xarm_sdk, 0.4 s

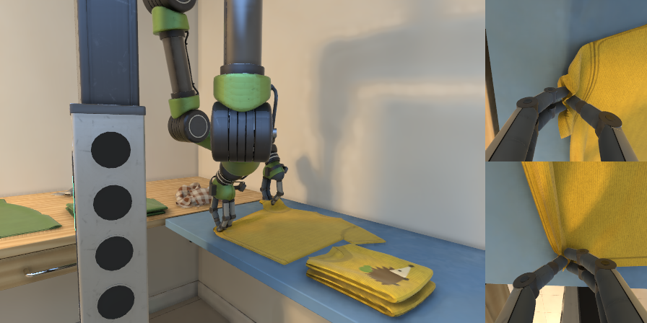R 211 146 825, -1 7 -100, 24 -97 -8, 0, tips 0 -6 146, 12 6 147, -12 6 146. L 485 280 844, -2 7 -100, 25 -97 -8, 0, tips 0 8 145, 12 -5 146, -12 -4 146. Base. Camera -178 -701 1133, 48 87 -12, 88 -48 2
right.set_servo_cartesian([211.0, 146.2, 825.4, -175.7, -0.3, 14.2])
right.set_gripper_position(0)
right.move_thumb(0.0, -6.1, 145.7)
right.move_index(11.5, 5.6, 146.5)
right.move_middle(-11.5, 6.5, 146.5)
left.set_servo_cartesian([484.5, 280.0, 844.0, -175.6, 0.1, 14.2])
left.set_gripper_position(0)
left.move_thumb(0.0, 8.1, 145.1)
left.move_index(11.5, -4.7, 146.5)
left.move_middle(-11.5, -4.4, 146.1)
base.move(0.0, 0.0, 0.0)

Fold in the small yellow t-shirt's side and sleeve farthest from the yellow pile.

right.set_servo_cartesian([213.1, 137.9, 834.4, -171.3, -0.3, 14.1])
right.move_thumb(0.0, 21.4, 128.4)
right.move_index(11.5, -14.0, 135.9)
right.move_middle(-11.5, -14.1, 135.8)
left.set_servo_cartesian([491.0, 255.1, 871.3, -171.2, 0.0, 14.2])
left.move_thumb(0.0, -17.6, 130.2)
left.move_index(11.5, 14.9, 135.9)
left.move_middle(-11.5, 14.6, 136.2)
base.move(0.0, 0.1, 0.0)
